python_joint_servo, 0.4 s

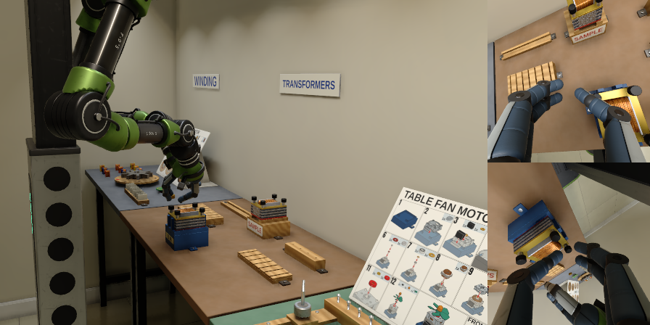R joints -35 -39 124 -4 -54 -108, 218 -35 988, -14 59 -79, -87 31 38, 17, tips 0 -18 145, 12 17 147, -12 17 147. L joints -39 -32 121 16 -59 93, 318 71 988, 55 11 -83, -28 -91 -31, 17, tips 0 18 145, 12 -17 146, -12 -16 146. Torso joints 833. Base. Camera -216 -1375 1340, 44 88 -17, 90 -44 2
right.servo_j([-0.613, -0.682, 2.166, -0.065, -0.935, -1.880])
right.gripper.move(0.017)
right.move_thumb(0.000, -0.018, 0.145)
right.move_index(0.012, 0.017, 0.147)
right.move_middle(-0.012, 0.017, 0.147)
left.servo_j([-0.684, -0.563, 2.117, 0.276, -1.022, 1.619])
left.gripper.move(0.017)
left.move_thumb(0.000, 0.018, 0.145)
left.move_index(0.012, -0.017, 0.146)
left.move_middle(-0.012, -0.016, 0.146)
torso.move(0.833)
base.move(0.000, 0.000, 0.000)

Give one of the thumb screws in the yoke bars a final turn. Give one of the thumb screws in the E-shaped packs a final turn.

right.servo_j([-0.899, -0.615, 2.174, -0.253, -0.919, -2.506])
right.move_thumb(0.000, -0.017, 0.145)
left.servo_j([-0.527, -0.434, 2.073, 0.388, -1.059, 2.426])
